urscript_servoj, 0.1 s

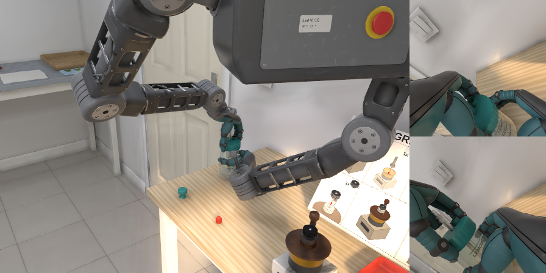R joints -3 -6 -44 56 77 61 22, 448 6 69, 89 39 -24, 40 -92 1, 58, tips 16 10 124, 21 83 126, 4 84 126, -12 84 122. L joints 32 30 -71 96 28 -45 19, 452 7 118, 1 0 -100, -68 73 -1, 62, tips 15 -8 125, 24 -84 126, 6 -85 125, -10 -42 57. Torso joints 618. Base. Camera -594 312 635, 89 -19 -41, -20 -98 1
servoj([-0.0522, -0.1134, -0.7742, 0.9712, 1.3443, 1.0713, 0.3769]) # right
rq_move(101) # right
set_thumb([0.016, 0.010, 0.124]) # right
set_index([0.021, 0.083, 0.126]) # right
set_middle([0.004, 0.084, 0.126]) # right
set_ring([-0.012, 0.084, 0.122]) # right
servoj([0.5597, 0.5235, -1.2354, 1.6747, 0.4907, -0.7920, 0.3386]) # left
rq_move(90) # left
set_thumb([0.015, -0.008, 0.125]) # left
set_index([0.024, -0.084, 0.126]) # left
set_middle([0.006, -0.085, 0.125]) # left
set_ring([-0.010, -0.042, 0.057]) # left
set_torso([0.618])
set_base([0.000, 0.000, 0.0000])

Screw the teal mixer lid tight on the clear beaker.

servoj([-0.0549, -0.1120, -0.7757, 0.9752, 1.3439, 1.0696, 0.3750]) # right
rq_move(139) # right
set_thumb([0.016, 0.034, 0.121]) # right
set_index([0.021, 0.069, 0.124]) # right
set_middle([0.004, 0.077, 0.125]) # right
set_ring([-0.012, 0.081, 0.121]) # right
servoj([0.7347, 0.5477, -1.3915, 1.5837, 0.9592, -0.6571, -0.1715]) # left
rq_move(130) # left
set_thumb([0.016, -0.032, 0.122]) # left
set_index([0.022, -0.075, 0.125]) # left
set_middle([0.006, -0.075, 0.123]) # left
set_ring([-0.010, -0.042, 0.056]) # left
set_base([0.000, 0.000, 0.0001])
